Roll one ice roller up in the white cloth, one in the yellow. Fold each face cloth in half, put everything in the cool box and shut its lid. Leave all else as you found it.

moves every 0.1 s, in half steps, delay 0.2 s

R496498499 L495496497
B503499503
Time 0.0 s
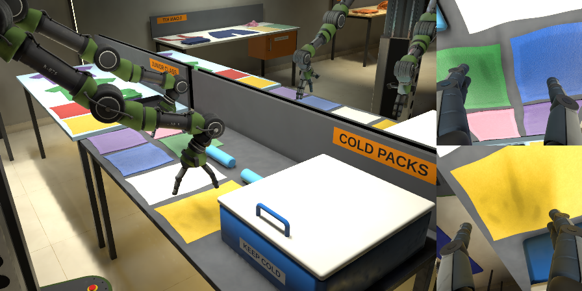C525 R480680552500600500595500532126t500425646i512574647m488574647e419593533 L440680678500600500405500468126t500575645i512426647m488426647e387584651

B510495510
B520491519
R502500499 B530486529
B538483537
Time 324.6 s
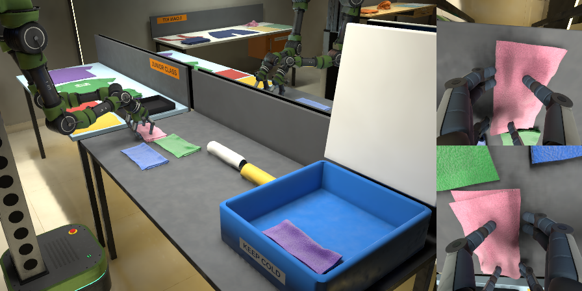C525 R400704731510599507414512450044t500469645i512530647m488530647e330651647 L386704761510599507584488553044t500531645i512470647m488471646e281648727

hold
R498500499
hold
L498500499
R498502499 L498502499
R498504499 L500504500
R498504499 L500506500
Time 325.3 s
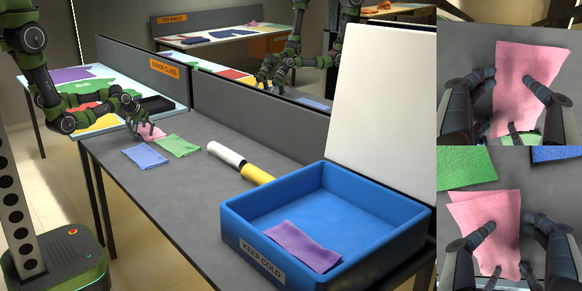C525 R400705731510599507414512450044t500469645i512530647m488530647e330651647 L386705761510599507584488553044t500531645i512470647m488471646e281648727

R500504500 L500506500
R500504500 L498508499
hold
Lm500499501
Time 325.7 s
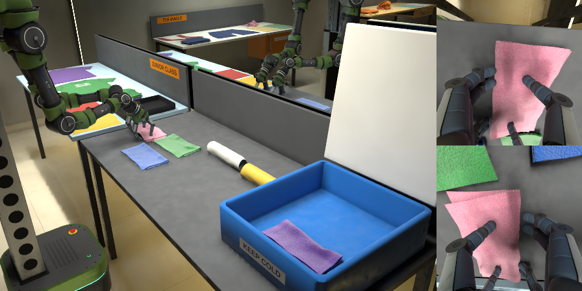C525 R400706731510599507414512450044t500469645i512530646m488530647e330651647 L386706761510599507584488553044t500531645i512470646m488471646e281648727

hold
hold
Rt500505500i500495500m500495500 Lt500495500i500504500m500504500
hold
Rm500495500 L499504502
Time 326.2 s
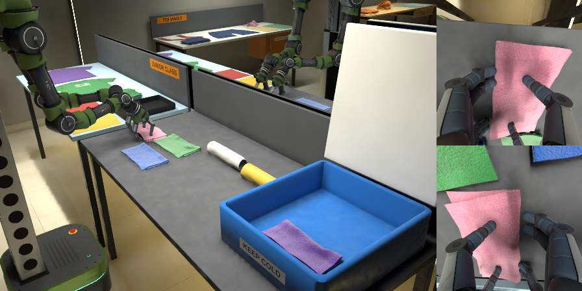C525 R400706731510599507414512450044t500469645i512530646m488530647e331651647 L386706761510599507584488553043t500531645i512471646m488471646e282648727

R498504499501502498500t500505500i500496500m500495500 L499502502501500498500t500495500i500504501m500504501
Rt500505500i500496500m500495500 L497502501t500495500
Rt500505500i500496500m500495500 Lt500495500i500504501m500504501
Rt500505500i500496500m500495500 L498504499t500495500i500505500m500504500
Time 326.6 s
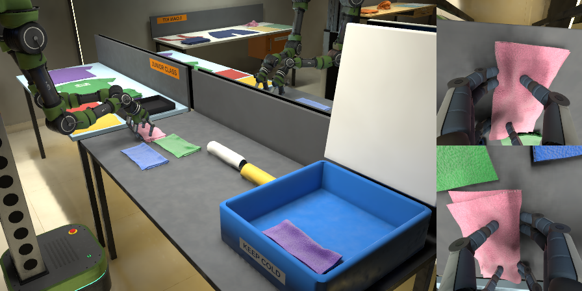C525 R401706731510599507414512450033t500474645i512525646m488524647e331651647 L386706761510599507584488553033t500526645i512475646m488476646e282648727

Rt500505500i500496501m500495500 L498504499503500499500t500495500i500505500m500505500
Rt500505500i500496501m500495500 Lt500495500i500505500m500505500
R498504499t500505500i500496501m500495500 Lt500495500i500505500m500504500
R498504499501500498500t500505500i500495500m500495500 L498504499t500494500i500505500m500504500
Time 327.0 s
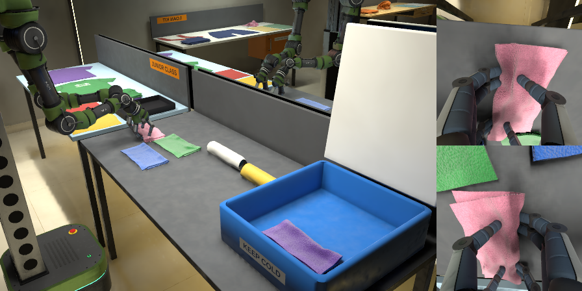C525 R400706731511599507414513451024t500479646i512521646m488519647e330651647 L386706761511599507584487553024t500521646i512480647m488480646e281648727

Rt500506500i500495500m500495500 Lt500494500i500505500m500504500
Rt500506500i500495500m500494500 L498506499500502500500t500494499i500505500m500504500
Rt500501499i500495500m500494499 Lt500494499i500505500m500504500
Ri500494500m500493499 L496504500t500498499i500505500m500504500
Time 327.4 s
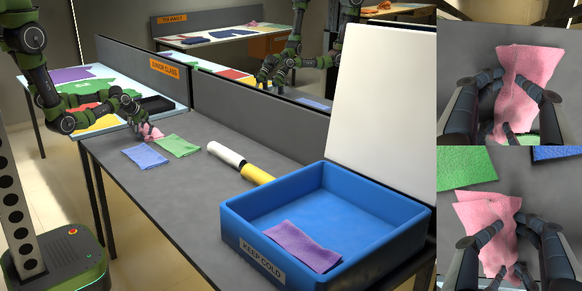C525 R401706731511599508414514451017t500482646i512516647m488515647e330651647 L386706761511599508584486553015t500517646i512485647m488484646e281648727

Ri500494500m500492499 L496504500500500500500i500506500m500504501
R498504499500500500500i500494499 L496506500i500506499m500504500
Rt500501500i500493499m500493499 Lt500499500i500507499m500505500
Rt500501500i500493499m500492499 Li500507499m500506500
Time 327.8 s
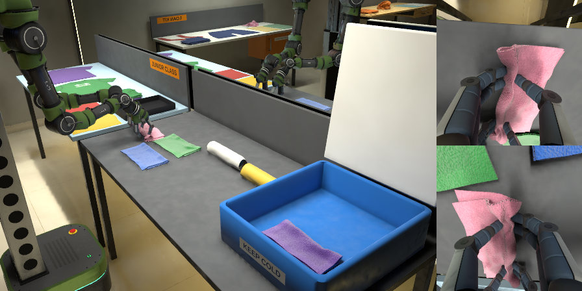C525 R400706731511599508414514451014t500481646i512512647m488512648e330651646 L386706761511599508584486552011t500516646i512489648m488488647e281648727

Rm500492499 L497506501500500500500i500507499
Ri500493499m500492498 Li500507499m500506500
Ri500493499m500491498 Li500508499m500506499
Rt500502499i500493499m500495498 Lm500507499
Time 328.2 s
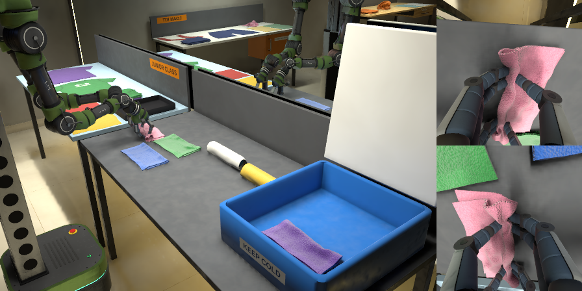C525 R400706731512599508414514451012t500479646i512508648m488508648e330651646 L386706761512599508584486552009t500518646i512492648m488491647e281648727

Rt500507498i500494497m500492497 L497506501t500492497i500507497m500505498
Rt500517493i500487493m500485492 Lt500481492i500514493m500512494
Rt500526489i500481489m500478489 Lt500473487i500520489m500519490
Rt500525488i500480489m500479488 Lt500472486i500522488m500520489
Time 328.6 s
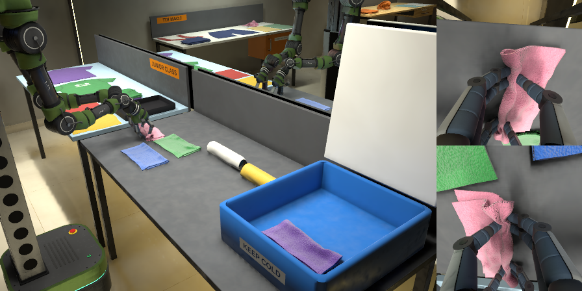C525 R400706731512599508414514451009t500479645i512505648m488506648e330651646 L386706761512599508584485552007t500518646i512495648m488494647e281648727

Li500521488
Rt500522490
hold
R498496499500498500500 L497498501
R500484500498494499500 L497486501499496502500
R503472499497490501500 L499474502499494502500
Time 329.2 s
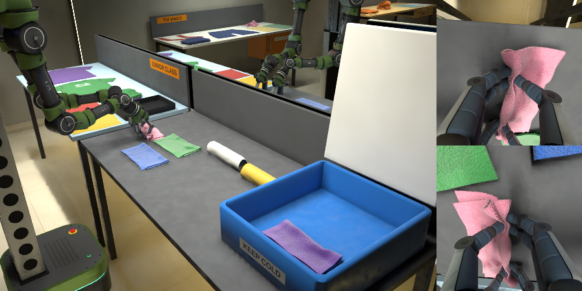C525 R401706731512599508414514451002t500484644i512504646m488503647e330651646 L386706761512599508584485552003t500515645i512496647m488495646e281648727

R504462500497488501500 L502464501500492500500
R506456502497488501500 L502456501500494500500
R505450503498490499500 L503450499500494500500
R507446504498492499500 L503446502499496502500
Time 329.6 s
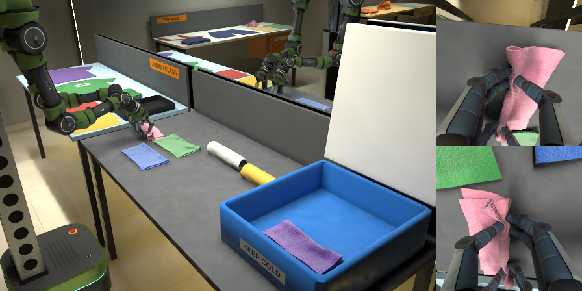C525 R401703731511599508416514447002t500485643i512504646m488503647e330651646 L386703761511599508583486554002t500515645i512496647m488495646e281648727

R508444505499496502500 L505444503
R510442506 L507440504499498502500
R513440506 L510438504
R516436508499500502500 L511436505498500503500
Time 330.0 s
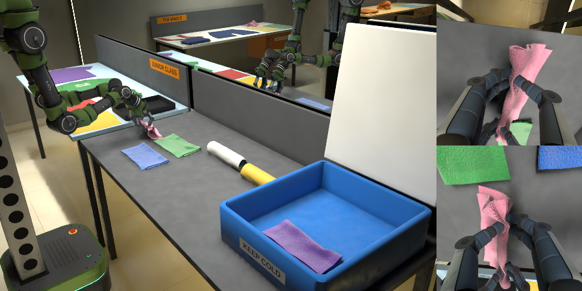C525 R402695732511599507419513443002t500485643i512504646m488503647e331650648 L387695761511599508581487557002t500515645i512496647m488495646e282648727

R519434507498500503500 L512434503498500503500
R521434508 L512432503498500503500
R521432508 L512432503
R519432507499498502500 L512430503498500503500
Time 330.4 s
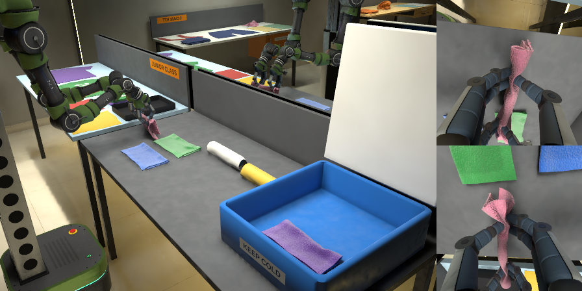C525 R405686733509599507419512443002t500485643i512504646m488503647e334649651 L389686762509599507581488557002t500515645i512496647m488495646e286647728

R517430506497498501500 L512430503
R516428505 L511428502
R515430502496500502500 L510428499499500502500
R515430502 L510430499
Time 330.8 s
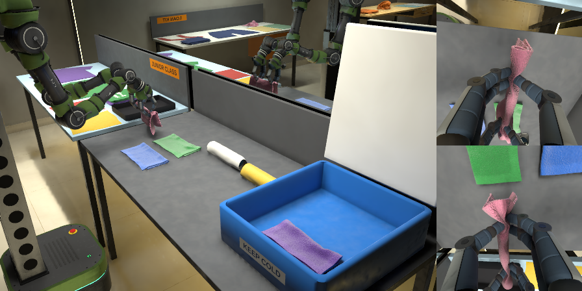C525 R408675734508599506419510443002t500485643i512504646m488503647e338648656 L391675763508600506582490557002t500515645i512496647m488495646e291644730

R514430500 L511430498499500502500
R514432500499500502500 L509432496
R513432499 L509434496499500502500
R513434499499500502500 L509436496
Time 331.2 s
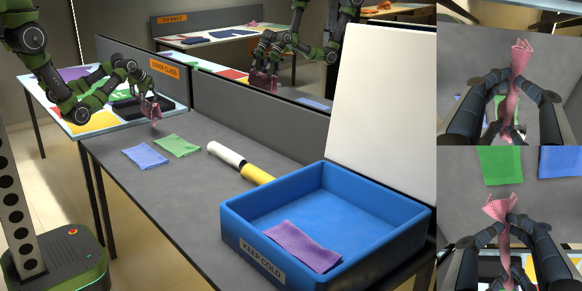C525 R411664735507600505419509442002t500485643i512504646m488503647e343645661 L393664763507600506582491557002t500515645i512496647m488495646e296642731

R513438499 L509438496499500502500
R511440498499500502500 L508440495
R511444498 L508444495499498502500
R509446496 L506448494
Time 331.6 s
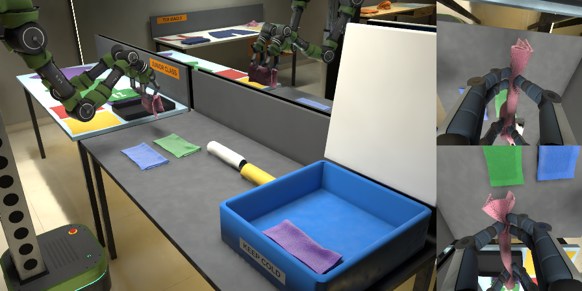C525 R413654735507600504419508442002t500485643i512504646m488503647e347643665 L395654762506600505582492557002t500515645i512496647m488495646e302639732

R509450494 L506452494
R508454495 L503456495
R506460494 L503460495
R504470498 L502470497
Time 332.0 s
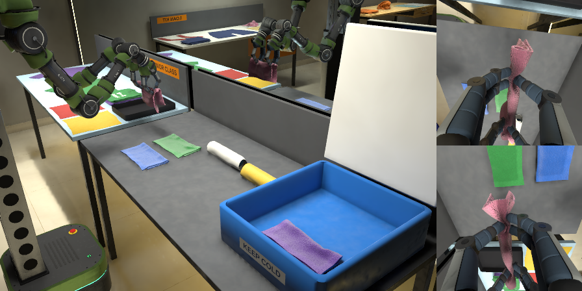C525 R415645735506600504419507442002t500485643i512504646m488503647e351640668 L396645762505600505581493558002t500515645i512496647m488495646e306636732

hold
hold
hold
hold
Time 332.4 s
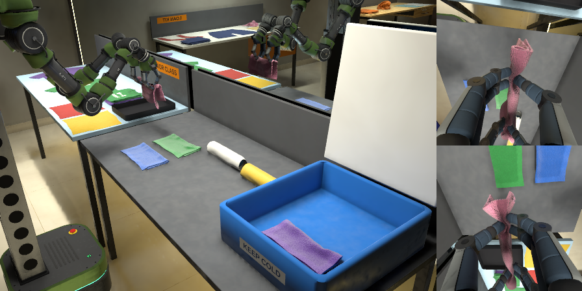C525 R416640734506600504418507443002t500485643i512504646m488503647e353638670 L397640761506600505581493558002t500515645i512496647m488495646e309634733

R497498498
hold
hold
hold
R498498499
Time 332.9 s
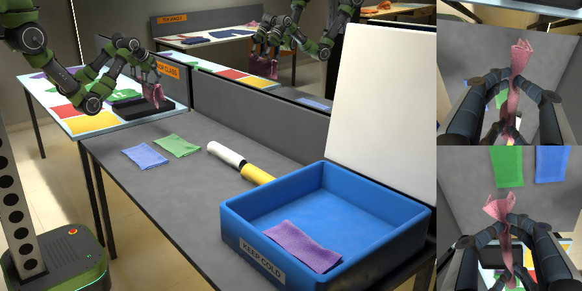C525 R416640734506600504418507443002t500485643i512504646m488503647e353638670 L397640761505600505581493558002t500515645i512496647m488495646e309634733

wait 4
B500497500
B500493500
B500488500
B500484500
B500479499
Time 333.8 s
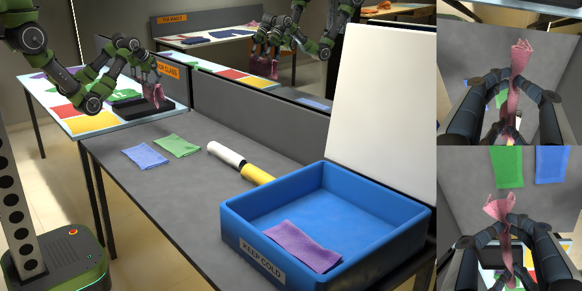C525 R417640733506600504419507442002t500485643i512504646m488503647e354638669 L398640760506600504581493558002t500515645i512496647m488495646e310634732

B500475499
B500472499
B501468500
B501465500
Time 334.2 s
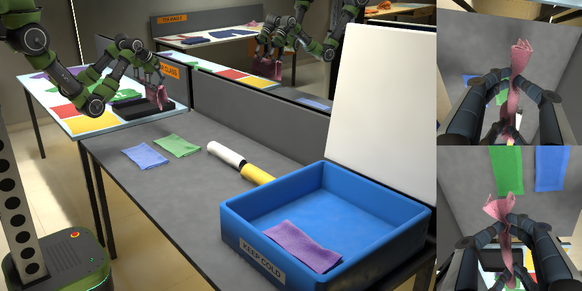C525 R423640725506600504418507443002t500485643i512504646m488503647e359638663 L404640752505600504582493557002t500515645i512496647m488495646e315634725

B500461500
L499498497 B500457499
B500453499
B501450499
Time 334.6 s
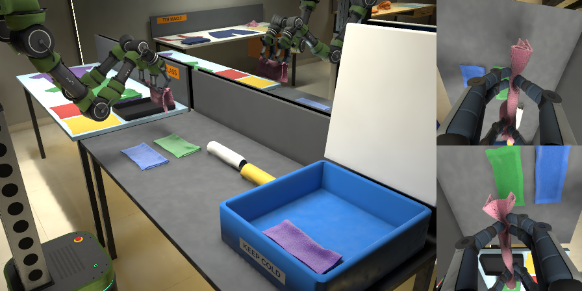C525 R432640714506600504418507443002t500485643i512504646m488503647e367638651 L413640741505600504582493557002t500515645i512496647m488495646e324634714

B500448499
B501445499
B500442499
B501439499
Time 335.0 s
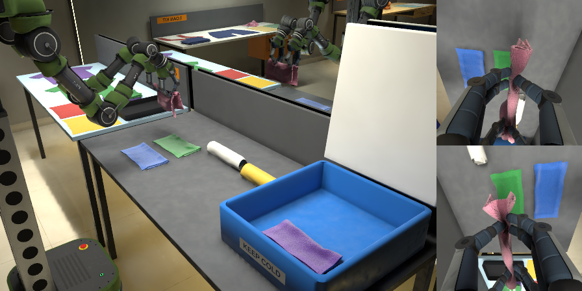C525 R445640696506600504418507443002t500485643i512504646m488503647e380638635 L426640723505600504582493557002t500515645i512496647m488495646e336634698

B500436498
B500434498
B500432499
B501430499
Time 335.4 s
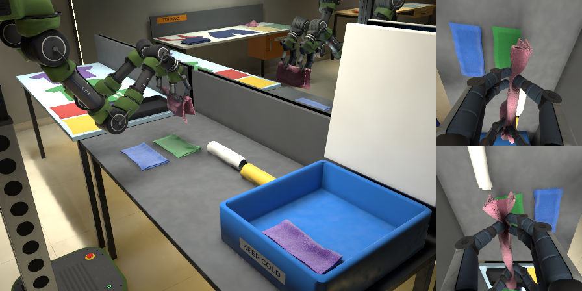C525 R460640675506600504418507443002t500485643i512504646m488503647e395638615 L441640703506600504582493557002t500515645i512496647m488495646e351634678

B501429499
B501428498
B501426499
B500425499
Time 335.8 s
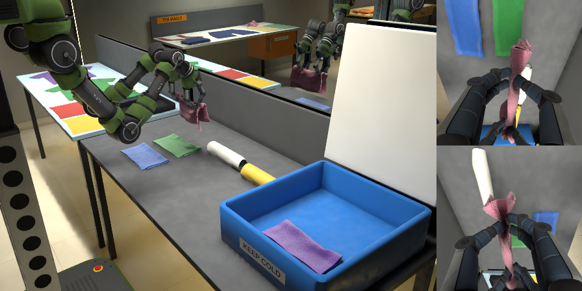C525 R478640652506600504418507444002t500485643i512504646m488503647e412638592 L459640679505600504582493557002t500515645i512496647m488495646e369634655

B500424499
B500424498
B501423498
B501423498
